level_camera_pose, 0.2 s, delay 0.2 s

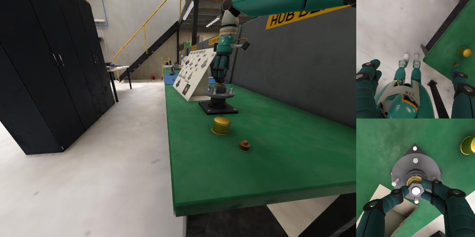R 185 76 534, 0 100 -1, -60 0 -80, 20, tips 0 -20 145, 12 17 146, -12 16 146. L -112 -105 150, 0 100 0, 77 0 63, 126, tips 0 75 145, 12 -74 147, -12 -74 147. Camera 215, 0 45 89, 100 0 0
R546519384500600499440500420020t500500500i500500500m500500500 L472474287500600500577500563126t500500500i500500500m500500500

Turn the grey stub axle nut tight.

R546519383500600499400500502005t500515494i500491497m500492497
